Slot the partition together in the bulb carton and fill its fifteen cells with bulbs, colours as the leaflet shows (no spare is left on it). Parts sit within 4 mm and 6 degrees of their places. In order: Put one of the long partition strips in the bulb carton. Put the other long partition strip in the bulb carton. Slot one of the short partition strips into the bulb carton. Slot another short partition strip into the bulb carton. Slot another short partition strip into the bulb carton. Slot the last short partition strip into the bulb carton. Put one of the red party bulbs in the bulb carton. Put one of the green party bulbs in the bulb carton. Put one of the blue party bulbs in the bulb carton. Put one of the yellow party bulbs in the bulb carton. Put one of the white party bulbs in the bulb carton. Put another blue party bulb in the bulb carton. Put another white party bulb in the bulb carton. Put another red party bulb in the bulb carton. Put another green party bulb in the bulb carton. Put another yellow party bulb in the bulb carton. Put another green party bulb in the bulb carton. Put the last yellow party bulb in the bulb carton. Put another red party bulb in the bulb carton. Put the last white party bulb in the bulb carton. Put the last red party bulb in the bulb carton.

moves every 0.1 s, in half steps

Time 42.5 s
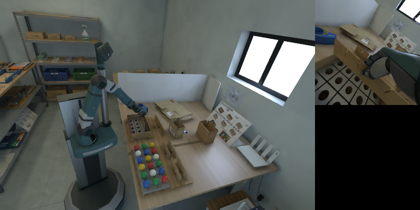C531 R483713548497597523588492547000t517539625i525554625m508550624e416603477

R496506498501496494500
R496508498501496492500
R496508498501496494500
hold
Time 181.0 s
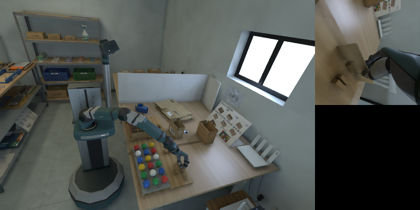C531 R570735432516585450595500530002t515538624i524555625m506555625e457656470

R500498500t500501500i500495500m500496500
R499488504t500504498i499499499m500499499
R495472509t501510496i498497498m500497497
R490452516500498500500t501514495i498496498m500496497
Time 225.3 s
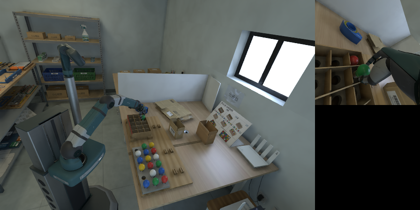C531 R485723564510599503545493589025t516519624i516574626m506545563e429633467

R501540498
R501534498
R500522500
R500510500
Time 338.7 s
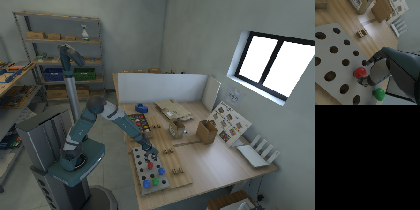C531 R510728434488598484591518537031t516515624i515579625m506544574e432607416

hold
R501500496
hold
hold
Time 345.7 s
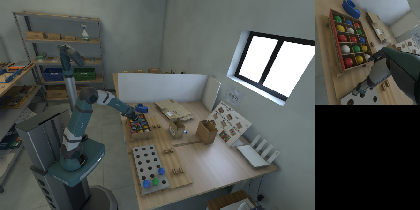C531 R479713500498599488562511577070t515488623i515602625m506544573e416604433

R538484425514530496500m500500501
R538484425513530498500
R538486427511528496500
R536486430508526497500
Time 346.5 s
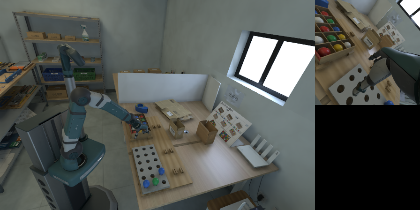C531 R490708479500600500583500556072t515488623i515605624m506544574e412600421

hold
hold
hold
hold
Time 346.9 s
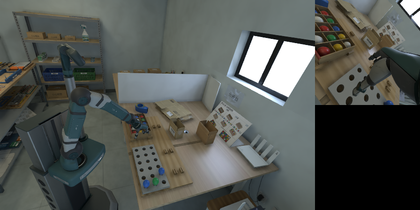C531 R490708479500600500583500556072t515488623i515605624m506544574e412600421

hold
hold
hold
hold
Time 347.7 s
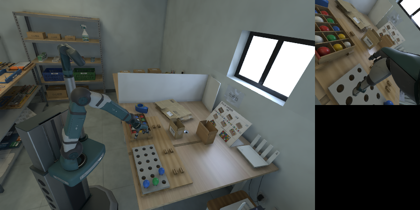C531 R490708479500600500583500556072t515488623i515605624m506544574e412600421

hold
hold
hold
hold
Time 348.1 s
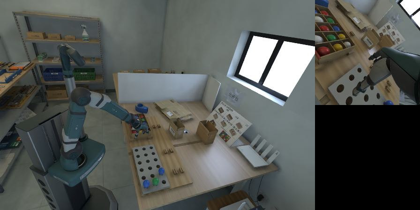C531 R490708479500600500583500556072t515488623i515605624m506544574e412600421

done
